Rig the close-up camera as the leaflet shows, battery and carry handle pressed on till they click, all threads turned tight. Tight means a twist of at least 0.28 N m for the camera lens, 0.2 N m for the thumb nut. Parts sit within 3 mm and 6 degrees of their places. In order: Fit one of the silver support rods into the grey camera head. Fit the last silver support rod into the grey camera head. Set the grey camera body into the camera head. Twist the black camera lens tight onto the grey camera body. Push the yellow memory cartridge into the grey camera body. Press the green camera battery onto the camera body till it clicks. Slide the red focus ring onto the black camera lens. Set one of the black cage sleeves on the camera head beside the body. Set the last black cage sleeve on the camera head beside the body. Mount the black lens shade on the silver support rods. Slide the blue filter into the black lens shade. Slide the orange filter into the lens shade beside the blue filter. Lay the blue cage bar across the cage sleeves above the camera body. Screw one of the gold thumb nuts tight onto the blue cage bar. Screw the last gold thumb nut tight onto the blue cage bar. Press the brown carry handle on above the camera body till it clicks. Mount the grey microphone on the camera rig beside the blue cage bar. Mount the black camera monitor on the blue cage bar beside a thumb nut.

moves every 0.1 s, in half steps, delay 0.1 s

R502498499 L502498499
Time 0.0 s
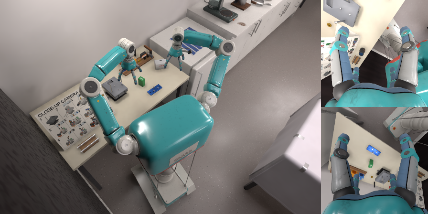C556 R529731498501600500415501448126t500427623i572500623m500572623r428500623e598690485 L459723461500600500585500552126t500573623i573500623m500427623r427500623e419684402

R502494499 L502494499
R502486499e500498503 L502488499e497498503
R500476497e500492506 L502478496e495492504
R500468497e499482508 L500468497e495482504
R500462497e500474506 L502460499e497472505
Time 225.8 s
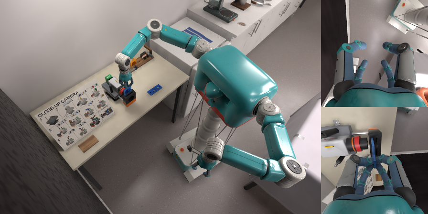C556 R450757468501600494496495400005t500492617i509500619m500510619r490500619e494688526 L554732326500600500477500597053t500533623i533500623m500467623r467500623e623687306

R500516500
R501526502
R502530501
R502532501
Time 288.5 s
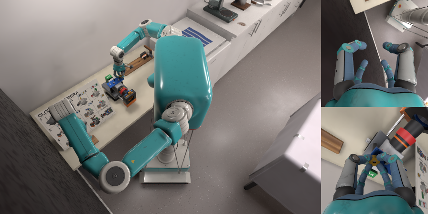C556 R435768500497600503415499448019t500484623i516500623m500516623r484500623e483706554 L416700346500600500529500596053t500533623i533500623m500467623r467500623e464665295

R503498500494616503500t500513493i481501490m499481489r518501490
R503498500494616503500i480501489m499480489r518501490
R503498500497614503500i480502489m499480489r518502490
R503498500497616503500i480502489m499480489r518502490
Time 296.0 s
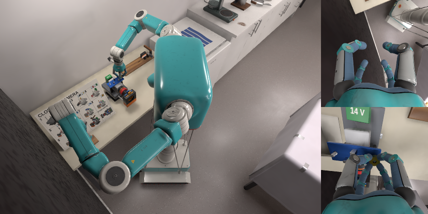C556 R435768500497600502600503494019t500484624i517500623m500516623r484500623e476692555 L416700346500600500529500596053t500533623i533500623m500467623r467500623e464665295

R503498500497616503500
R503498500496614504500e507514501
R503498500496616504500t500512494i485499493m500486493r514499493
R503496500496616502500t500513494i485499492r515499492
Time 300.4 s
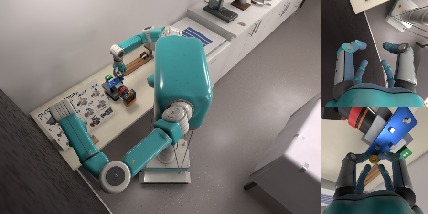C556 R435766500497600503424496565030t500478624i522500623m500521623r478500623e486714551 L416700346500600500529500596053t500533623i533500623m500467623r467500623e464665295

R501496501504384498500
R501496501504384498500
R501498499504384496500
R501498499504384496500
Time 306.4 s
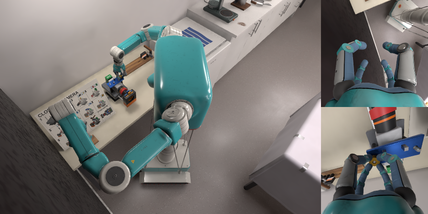C556 R435769500497600503408496540019t500484622i515500623m500516623r484500622e486714551 L416700346500600500529500596053t500533623i533500623m500467623r467500623e464665295

R503498500497614503500
R503496500496616504500
R503496500496616504500
R503498500497590503500
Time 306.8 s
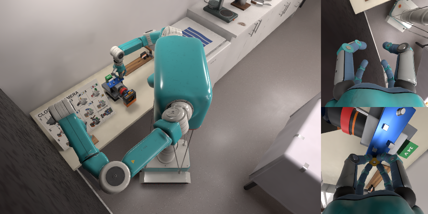C556 R435769500497600503469496595019t500484622i516500623m500516622r484500622e490722547 L416700346500600500529500596053t500533623i533500623m500467623r467500623e464665295

R503498500499544501500
R503496500500512500500
hold
hold
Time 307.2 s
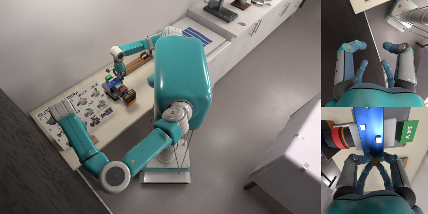C556 R435769500497600503510498599019t500484622i516500623m500516622r484500622e492727544 L416700346500600500529500596053t500533623i533500623m500467623r467500623e464665295

Rt500506497i490500495m500490495r510500495
Rt500499500i499500500m500499500r501500500
Rt500499500i501500500m500501500r499500500
Rt500498500i502500500m500503500r497500500
Rt500498500i502500500
Rr498500500
Rm500501500r499500500
Rt500499500i502500499m500502500r499500500
R500492500t500499500r499500500
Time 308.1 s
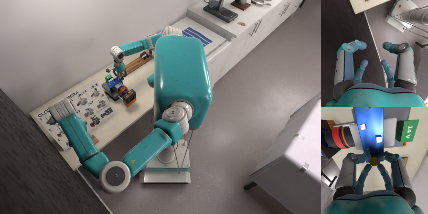C556 R435768500497600503510497599026t500480623i519500624m500519623r480500623e492727544 L416700346500600500529500596053t500533623i533500623m500467623r467500623e464665295

R500484500t500499500r498500500
R500482500500474500500t500499500
R503490500501430499500e486466523
R503496500504398498500m500501500
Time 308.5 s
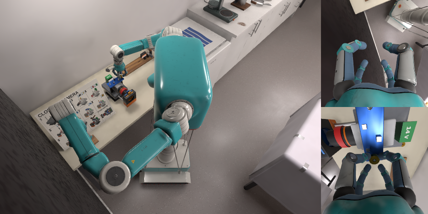C556 R435766500497600503496497600028t500479623i521500623m500521623r479500623e490723546 L416700346500600500529500596053t500533623i533500623m500467623r467500623e464665295

R501496501504386498500
R500496500503386497500
R501496499504386496500
R501498499506384497500
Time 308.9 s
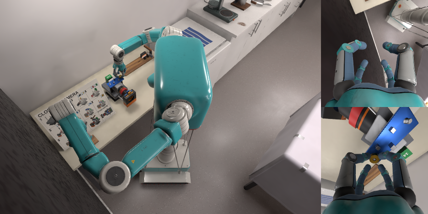C556 R435766500496600503431496572029t500479623i521500623m500522623r478500623e487716550 L416700346500600500529500596053t500533623i533500623m500467623r467500623e464665295

R500498500504384498500
R501498501503386497500
R503496500503386497500
R503496500503384497500
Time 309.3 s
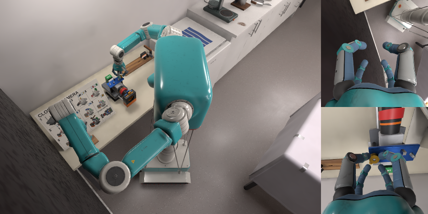C556 R435766500496600503400496496030t500479623i521500623m500522623r478500623e484709553 L416700346500600500529500596053t500533623i533500623m500467623r467500623e464665295

R500496500503386497500
R501498499504386496500
R503498500506384497500
R503498500504384498500
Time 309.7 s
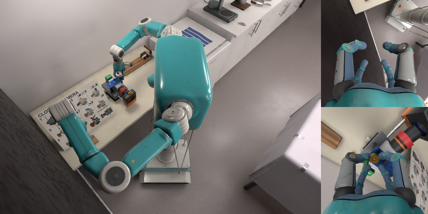C556 R435766500497600503436500423030t500479623i521500623m500522623r478500623e481703555 L416700346500600500529500596053t500533623i533500623m500467623r467500623e464665295

R500498500503386497500
R501498501503386497500
R501496501504386498500
R501496499504384498500
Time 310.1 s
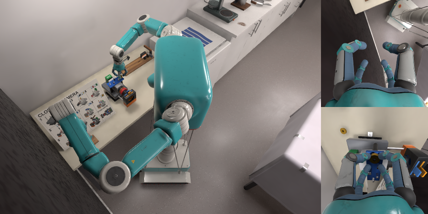C556 R435766500497600503515503401030t500479623i521500623m500522623r478500623e479698555 L416700346500600500529500596053t500533623i533500623m500467623r467500623e464665295

R501498499506384497500
R501498499503386497500
R501496501503386497500
R501496501504384498500
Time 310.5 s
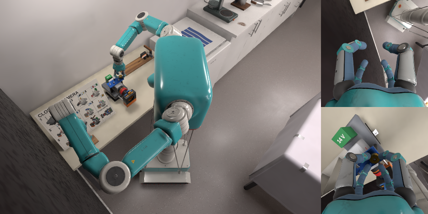C556 R435766500497600503584504446030t500479623i521500623m500522623r478500623e477694556 L416700346500600500529500596053t500533623i533500623m500467623r467500623e464665295

R503498500504384498500
R501498499504384496500
R503498500504386496500
R500500500503410500500
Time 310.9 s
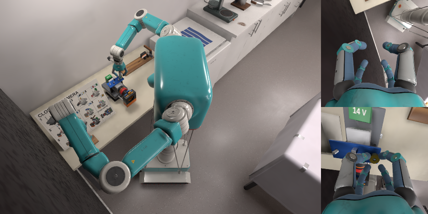C556 R435766500497600503596502528030t500479623i521500623m500522623r478500623e475690556 L416700346500600500529500596053t500533623i533500623m500467623r467500623e464665295

R501506501500456500500
R501508501500488500500
R501508499
R501504499
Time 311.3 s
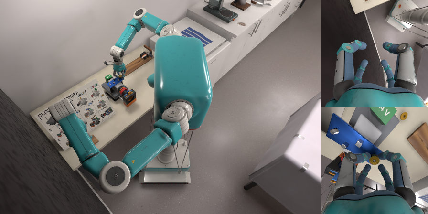C556 R435768500497600503577501564030t500479623i521500623m500522623r478500623e475689555 L416700346500600500529500596053t500533623i533500623m500467623r467500623e464665295

hold
hold
hold
Rt500504500i496500500m500496500r504500500
hold
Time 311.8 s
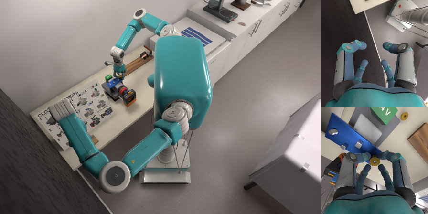C556 R435768500496600503577501564028t500480623i521500623m500521623r479500623e475689555 L416700346500600500529500596053t500533623i533500623m500467623r467500623e464665295

Rt500504500i496500500m500496500
Rt500504500i496500500m500495500r504500500
Rt500499500i501500500r504500500
Ri501500500m500501500r504500500
Rt500505498i492500497m500493497r506500498
Rt500510496i486500494m500487493r511500494
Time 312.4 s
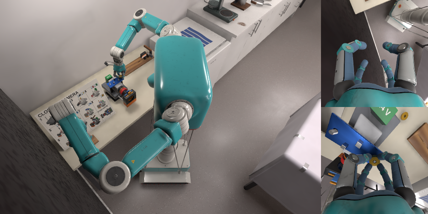C556 R435768500496600503577501564023t500482623i519500623m500518624r483500623e475689555 L416700346500600500529500596053t500533623i533500623m500467623r467500623e464665295

Rm500487494
Rt500509496i486500494m500486493r513500493
R503498500500524500500
R503498500499568501500
R501498501497602503500
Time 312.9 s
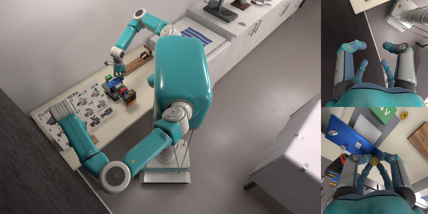C556 R435768500496600503581501559019t500484623i517500623m500516623r484500623e475690555 L416700346500600500529500596053t500533623i533500623m500467623r467500623e464665295

R503498500496612502500
R503498500496614502500
R503498500497614503500
R503500500496614504500t500510495i485500492m499485492r514500492
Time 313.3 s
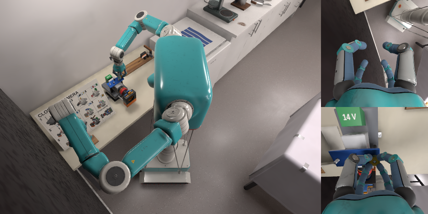C556 R435768500497600503599503485019t500484623i516500623m500516623r484500623e476693555 L416700346500600500529500596053t500533623i533500623m500467623r467500623e464665295

R503498500496614504500t500511495i484500492m499484492r515500492e508514500
R503498500496614502500t500512494i483500491m499483491r516500491
R501500499496614502500t500513493i482500490m499482490r518500490
R503498500497614503500m499482490
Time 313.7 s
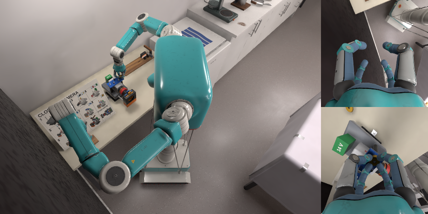C556 R435768500497600503546504411019t500484623i516500623m500516622r484500622e479698555 L416700346500600500529500596053t500533623i533500623m500467623r467500623e464665295

R503498500496614504500m499482490
R501498499494614503500m499482490
R501500499494614503500
R501500499497614503500
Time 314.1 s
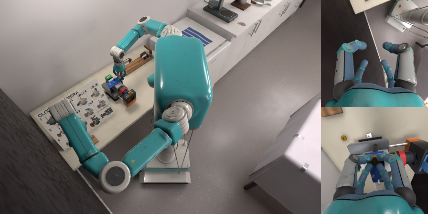C556 R435768500497600503474502403018t500485622i516500622m500516622r484500622e481702555 L416700346500600500529500596053t500533623i533500623m500467623r467500623e464665295

R501500499497614503500m499482490r516500491
R501502499494614503500t500510495i485501492m499486493r511501495
R501504501494614503500m500487493r513500493
R503504500496614502500t500508496i486500492m500486492r514500492
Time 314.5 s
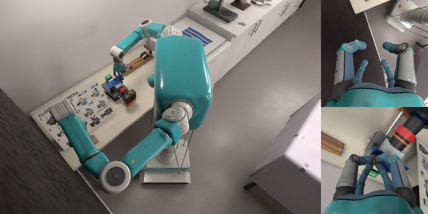C556 R435768500496600503407498464012t500488621i514500621m500513621r486500621e484709553 L416700346500600500529500596053t500533623i533500623m500467623r467500623e464665295

R503506500496614502500i484500492m500485492r515500492
R503506500497614503500
R503506500496612504500
R503506500496614504500
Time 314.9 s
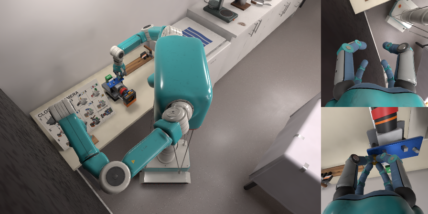C556 R435768500497600503410496544012t500488621i514500622m500513622r486500621e487717550 L416700346500600500529500596053t500533623i533500623m500467623r467500623e464665295

R503506500494614503500
R503506500496590502500
R501506499499546501500
hold
